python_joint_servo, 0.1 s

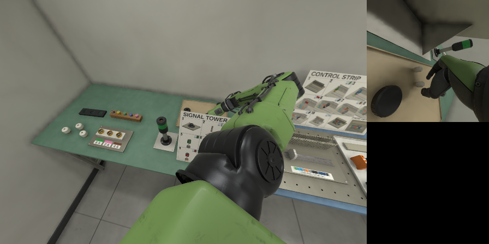R joints -56 80 68 52 2, 278 -552 53, 53 -11 -84, 23 97 2, 16, tips 15 25 124, 15 69 125, 6 43 75, -10 40 66. Torso joints 718. Base. Head -52 54. Camera 95 -58 704, 36 -46 -81, -79 -61 0
arm.servo_j([-0.969, 1.402, 1.190, 0.912, 0.042])
arm.gripper.move(0.016)
arm.move_thumb(0.015, 0.025, 0.124)
arm.move_index(0.015, 0.069, 0.125)
arm.move_middle(0.006, 0.043, 0.075)
arm.move_ring(-0.010, 0.040, 0.066)
torso.move(0.718)
base.move(0.000, 0.000, 0.000)
head.move(-0.909, 0.942)

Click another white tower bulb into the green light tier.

arm.servo_j([-0.943, 1.350, 1.230, 0.800, 0.060])
arm.gripper.move(0.011)
arm.move_thumb(0.015, 0.030, 0.123)
arm.move_index(0.015, 0.066, 0.125)
arm.move_middle(0.006, 0.043, 0.074)
head.move(-0.906, 0.942)
